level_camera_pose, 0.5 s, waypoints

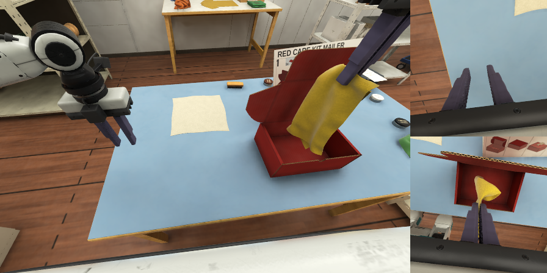R 303 170 294, 0 100 0, 99 0 13, 3. L -242 361 270, 0 100 0, 99 0 14, 35. Base. Head -6 52. Camera 488, 0 78 62, 100 0 0
R576543324500600500599500513003 L440590318500600500599500514035 B500500500 E500500

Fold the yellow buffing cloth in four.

R560542320500600500599500513002 E503499
